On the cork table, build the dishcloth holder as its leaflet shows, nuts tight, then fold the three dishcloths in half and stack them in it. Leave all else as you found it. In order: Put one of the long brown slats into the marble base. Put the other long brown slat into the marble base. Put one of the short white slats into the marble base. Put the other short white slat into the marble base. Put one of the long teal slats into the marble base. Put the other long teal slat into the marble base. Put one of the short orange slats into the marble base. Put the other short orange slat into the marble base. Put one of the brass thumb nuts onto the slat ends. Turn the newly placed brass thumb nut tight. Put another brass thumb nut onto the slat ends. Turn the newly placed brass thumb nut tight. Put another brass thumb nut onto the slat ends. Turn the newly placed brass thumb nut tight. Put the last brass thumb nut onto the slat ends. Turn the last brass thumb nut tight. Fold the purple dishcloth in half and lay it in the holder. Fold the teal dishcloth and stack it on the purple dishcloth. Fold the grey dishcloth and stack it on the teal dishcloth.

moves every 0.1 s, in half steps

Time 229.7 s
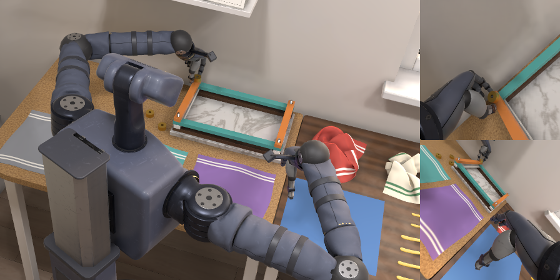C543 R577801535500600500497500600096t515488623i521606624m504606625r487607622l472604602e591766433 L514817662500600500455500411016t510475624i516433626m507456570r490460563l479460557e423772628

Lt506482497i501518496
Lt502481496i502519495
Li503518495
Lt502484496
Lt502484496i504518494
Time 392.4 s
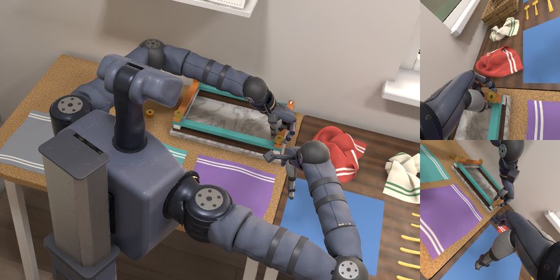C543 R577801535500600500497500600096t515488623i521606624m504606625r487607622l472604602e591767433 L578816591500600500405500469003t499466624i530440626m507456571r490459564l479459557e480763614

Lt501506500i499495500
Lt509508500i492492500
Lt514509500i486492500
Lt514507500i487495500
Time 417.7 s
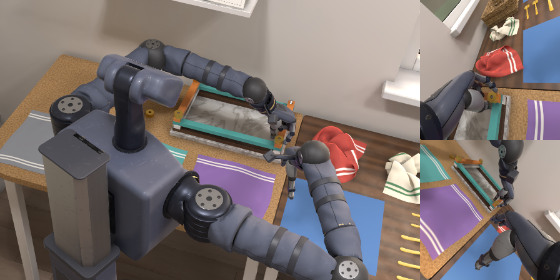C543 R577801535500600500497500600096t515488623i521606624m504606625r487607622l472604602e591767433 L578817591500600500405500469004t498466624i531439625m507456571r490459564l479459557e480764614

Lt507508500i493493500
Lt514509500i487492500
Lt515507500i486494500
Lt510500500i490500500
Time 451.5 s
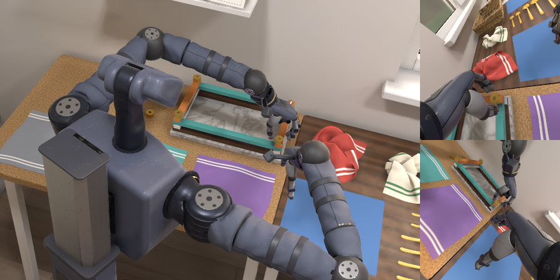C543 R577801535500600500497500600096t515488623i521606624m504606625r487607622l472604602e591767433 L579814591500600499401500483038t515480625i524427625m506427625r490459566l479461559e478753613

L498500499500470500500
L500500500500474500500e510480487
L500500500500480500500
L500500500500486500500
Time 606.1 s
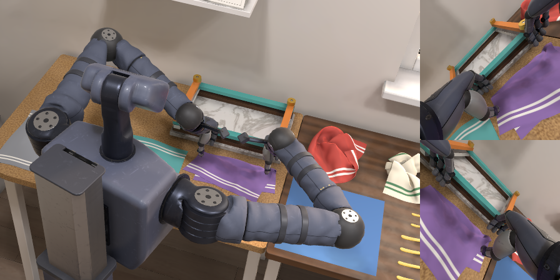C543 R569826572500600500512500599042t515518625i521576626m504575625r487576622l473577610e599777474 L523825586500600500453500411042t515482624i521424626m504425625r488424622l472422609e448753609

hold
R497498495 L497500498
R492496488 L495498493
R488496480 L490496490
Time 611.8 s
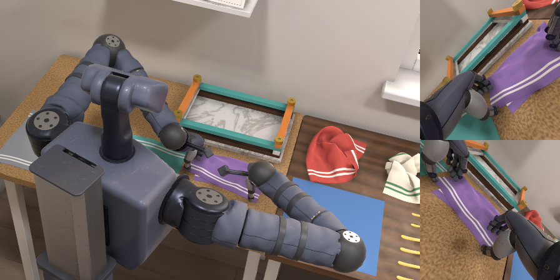C543 R557835553502600504512496599038t515521624i521574626m505574626r487574622l472576610e598779460 L514835579501600504454504412039t515480624i521426625m504426625r488425622l472423609e449759609

R500508503t500505500i500494500m499494500r500495500 L502506504t500496500i500505500m500505500r500506500l500506500
R501506506t500506500i500494500r500495500l500496500 L502506507m500505500l500506500
R504506508t501507499i500494499m500494499r500495500l500496500 L504506508t500496500i500505500m500505500r500506500l501505500
R504506508t501508499i500494499m500494499r500495500l500496500 L504506511t500499500i500505500m500505500r500506500l501506500
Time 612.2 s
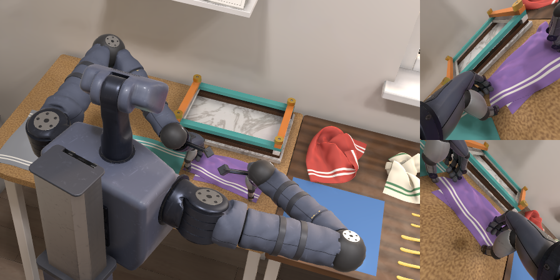C543 R557835553501600504512496599033t514520625i521567626m504568626r487568622l472571610e598779460 L514835579501600503454503412035t515481625i521431625m504431625r488432622l472430609e449759609

R503506510i500494500m500494500r500495500l500495500 L504506511t500499500i500505500m500505500r500506500
R503506510m500495500r500495500l500495500 L504506511i500505500m500505500r500506500l500505500
R504506511t501508499i501496500m500495500r500495500l500494500 L504504511i500505500m500505500r500506500l500504500
R504506511i501495500m500494500r500495500l500494500 L503504510i500505500m500505500r500506500l500504500
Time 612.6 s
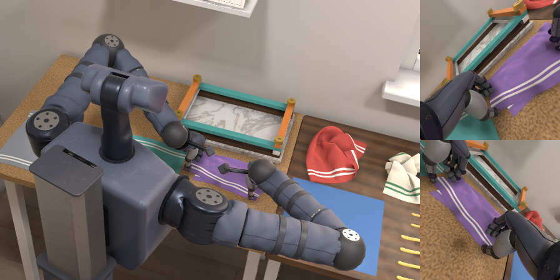C543 R557835554501600504512496599025t514522625i521561625m504561625r487562622l472565610e598779461 L514835580501600503454503411032t515485625i521437626m504438625r488440622l473436609e449758609

R503504510t501509499i500495500m500495500r500495500l500494500 L504506511i500505500m500505500r500506500l500504500
R503504510i500495500m500495500r500495500l500494500 L504506511i500506500m500505500r500506500l500504500
R503506510t500507500i500495500m500494500r500495500l500494500 L504504511i500506500m500505500r500506499l500504500
R503506510t500506500i500495500m500495500r500495500l501494499 L504506511i500506500m500505500r500506499l500504500
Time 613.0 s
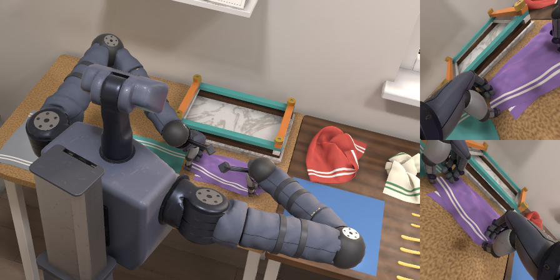C543 R557835556502600504512496599013t515527625i521554625m504555625r487556622l472558610e598780463 L515835581501600503454503411027t515486625i521444626m504444626r488447622l472441609e448758610

Rt500502500i500495500m500495500r500495500l501493499 L505506509i500506500m500506500r500506500l500504500
R504508508i500495499m500494500r500495500l500494500 L504506508i500506499m500506499l500504500
R504506508t500508499m500499500r500494500l500495500 L504506508i500507498m500506499l500505500
Rt501520495i499495497m501498498 Lt501486498i500504498m500501499l500507500
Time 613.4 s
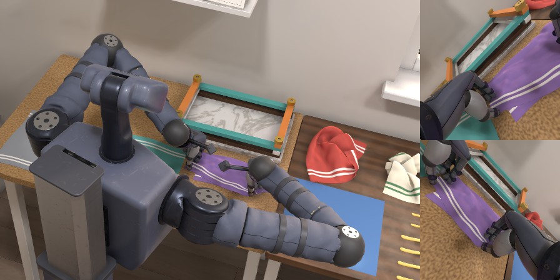C543 R557835557502600504512496599009t515525626i521548625m504549626r487550622l472550609e599780464 L515835582501600503453503412022t514487625i521451625m504451625r487453622l472446609e448759610

Rt502531491i499491496m501496497 Lt502474496i499507497m500502498
Rt504533487i498488495m501493496 Lt503464491i499511495m500505497
R500506503 Lt503467490i499512495m500506497
Rm500493496 Lt503476492i499512495m500507498
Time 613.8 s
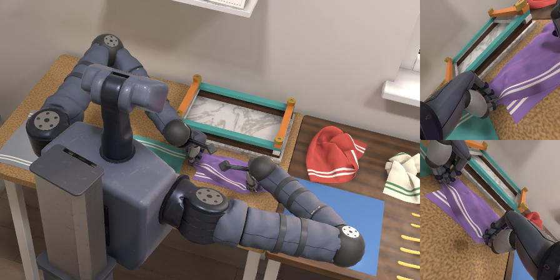C543 R557835557502600504512496599000t516542622i525544623m504549625r487547622l472549609e599780464 L516836583501600504454504411000t515469623i521456623m504454623r488453622l472451609e448759610

Rt503522490m500491496 L500504503i498512494
L499506502t503475491m501507498
R502506501i495490495 Lt503473491
Rt503521491 Lt503474490
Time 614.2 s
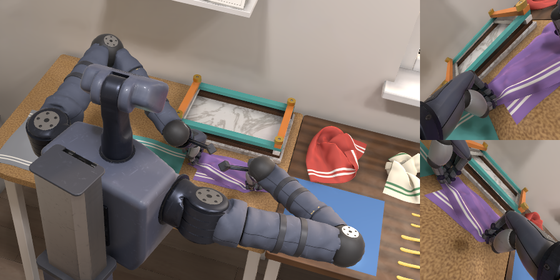C543 R557836557502600504512496599000t515544622i524545624m502548625r487547622l472549609e599780464 L516835583501600504454504411000t515468623i520454624m503455624r488453622l472451609e448759610

Rt504521490i495488494m503491496 L500506500
Ri499484492 Lt503474490
hold
R500506500i497485493 L500504500
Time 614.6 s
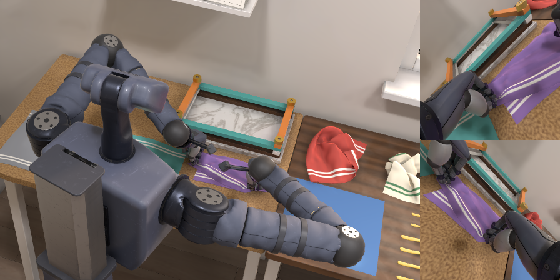C543 R558835557502600505512495599000t514544622i522547625m505549626r487547622l472549609e599780464 L516835583501600504454504411000t515467623i520454624m503455625r488453622l472451609e448759610

R500504500 L500502500
R500500503 L500500500
R500496503 L500496500
R500492503 L500490500
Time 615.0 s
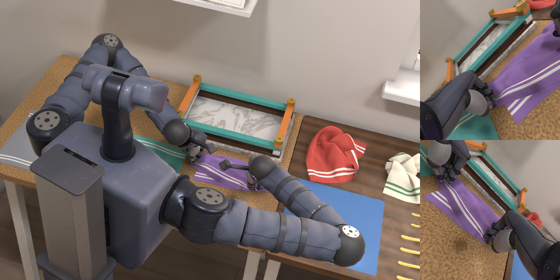C543 R558835558502600504512496599000t515544622i522547625m505549626r487547622l472549609e599780464 L516835583501600504454504412000t516467624i520453624m503455625r488453622l472451609e448758610

R500486503 L500486500
R502484507 L500484503
R504482508 L502482504
R505480509 L501480506
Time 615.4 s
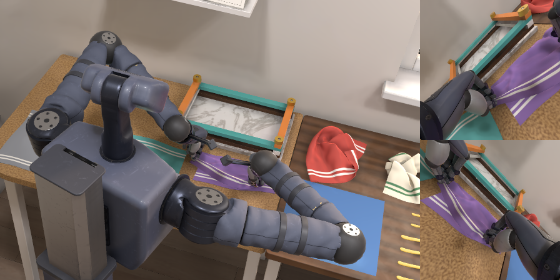C543 R558831559502600504512496599000t515544622i522547625m505549626r487547622l472549609e599779465 L516831583501600504454504411000t516466624i520453625m503455625r488453622l472451609e447757610

R506476512 L501478506
R506476512 L502476507
R506478512 L502478507
R505482509 L501482506e493482499
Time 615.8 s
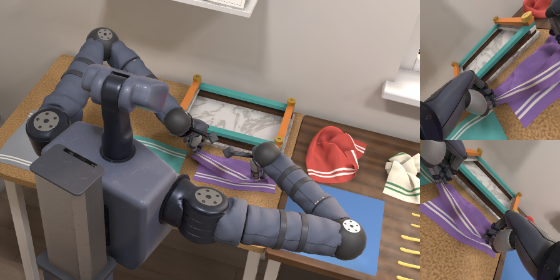C543 R560826562501600504512496599000t515544622i522547625m505549626r487547622l472549609e599777467 L516826585501600504454504412000t516466624i520453625m503455625r488453622l472451609e445754610

R504486508 L502486504
R501492506 L502492501
hold
R500500500
hold
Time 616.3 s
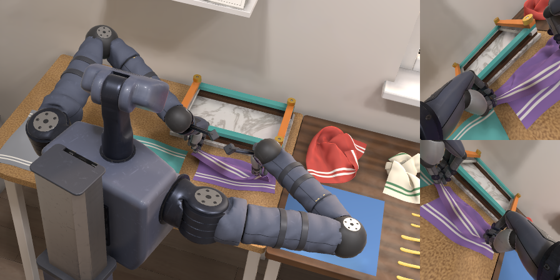C543 R560825563502600504512496599000t515544622i522547625m505549626r487547622l472549609e599777468 L516825585501600504454504411000t516466624i520453625m503455625r488453622l472451609e445752610

hold
hold
R500496503 L500494500
R502490504 L499488502
R505482507 L499480502
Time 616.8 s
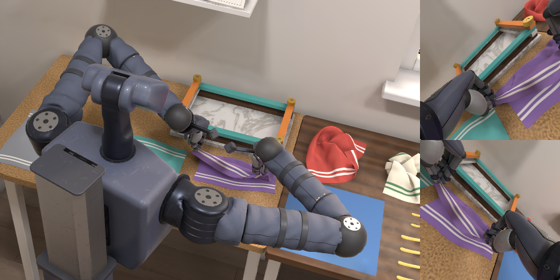C543 R560823563501600504512496599000t515544622i522547625m505549626r487547622l472549609e599776468 L516823585501600504454504411000t516466624i520453625m503455625r488453622l472451609e444751610

R507476508 L497476500
R505470509 L499470502
R507466511 L499466502
R507466513 L500464500
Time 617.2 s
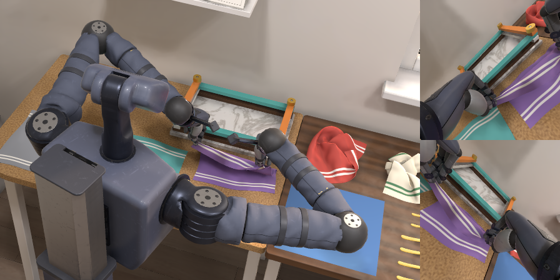C543 R562816566501600504512496599000t515544622i522547625m505549626r487547622l472549609e600774469 L516816586501600504454504411000t516466624i520453625m503455625r488453622l472451609e442748609

R507466513 L498464499
R507466511 L497464500e492474494
R505464509 L496464502
R503464510 L497464500499500502500
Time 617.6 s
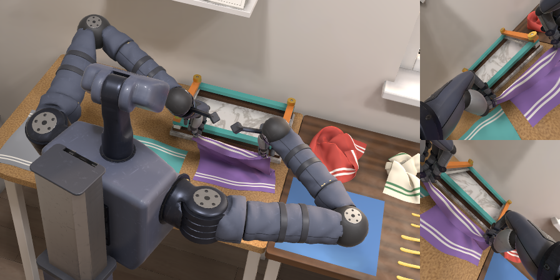C543 R563809568502600504512496599000t515544622i522547625m505549626r487547622l472549609e600771472 L516808586501600504454504412000t516466624i520453625m503455625r488453622l472451609e440743608

R499464507499500502500 L496464499
R498466506497500500500 L494464501497500500500
R496464505497500500500 L494464501
R496462505 L493464499497498500500
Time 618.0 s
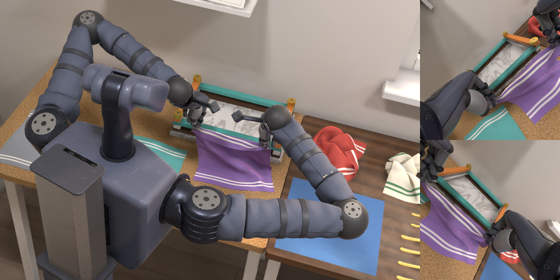C543 R563801569501600503512497599000t515544622i522547625m505549626r487547622l472549609e600769475 L514800586501600502454502411000t516466624i520453625m503455625r488453622l472451609e437739608

R496462505497500500500 L493464499
R495464503 L494464501499500502500
R493464505499500502500e497478513 L494466501499500502500e487478494
R495464506499500502500 L493464499497500500500
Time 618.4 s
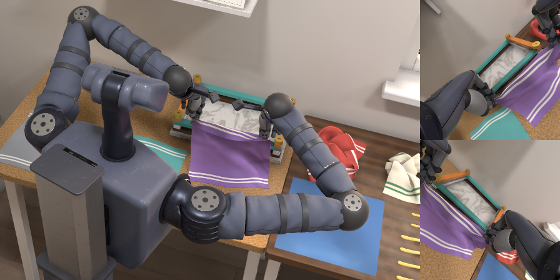C543 R561793570500600501512499599000t515544622i522547625m505549626r487547622l472549609e600765478 L513792586500600501454501411000t516466624i520453625m503455625r488453622l472451609e434735607

R496464505497500500500 L494464501497500500500
R495464506 L493466505
R493464509 L494466508
R493466509 L493466509
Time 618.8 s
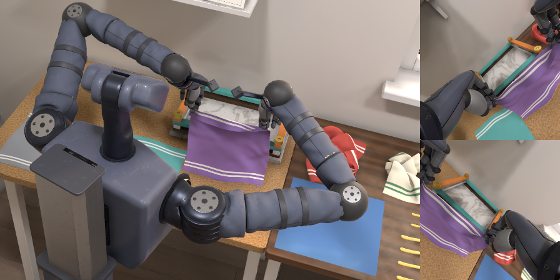C543 R560785572500600500512500599000t515544622i522547625m505549626r487547622l472549609e599761482 L512785587500600500454500411000t516466624i520453625m503455625r488453622l472451609e431733606

R493466509 L493466509
R491466511 L493466509
R491466511 L494468511
R494468511 L494470511
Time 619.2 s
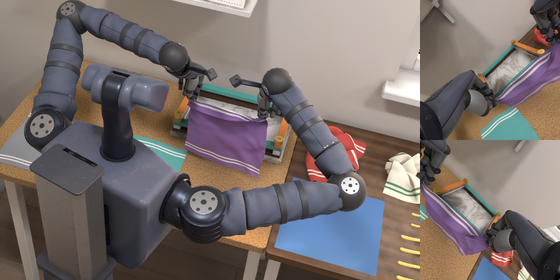C543 R559778574500600500512500599000t515544622i522547625m505549626r487547622l472549609e598758486 L510778589500600500454500411000t516466624i520453625m503455625r488453622l472451609e428731605

R495474509 L494472508
R495480506 L495480506
R496486505 L498488503
L499494502
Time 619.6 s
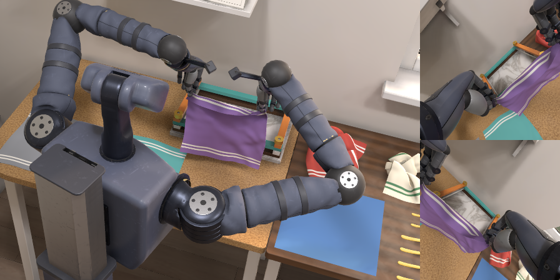C543 R558774576500600500512500599000t515544622i522547625m505549626r487547622l472549609e597755489 L509774590500600500454500411000t516466624i520453625m503455625r488453622l472451609e426729605

R500498500
hold
hold
hold
